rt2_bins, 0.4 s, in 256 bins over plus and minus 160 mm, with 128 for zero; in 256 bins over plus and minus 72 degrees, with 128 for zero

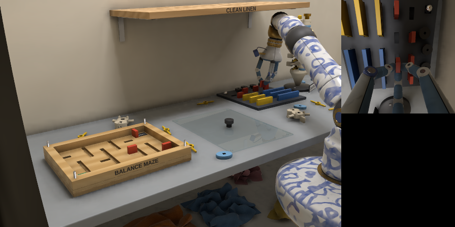R 622 -260 61, 9 17 -98, 84 -54 -2, 6, tips 0 -12 146, 10 6 146, -8 5 145. Base. Camera -445 884 433, 80 -50 -32, -54 -84 -3

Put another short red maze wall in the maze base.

0 116 143 138 147 105 128 255 128 129 128 128 128 127 129 128 127 128 128 128
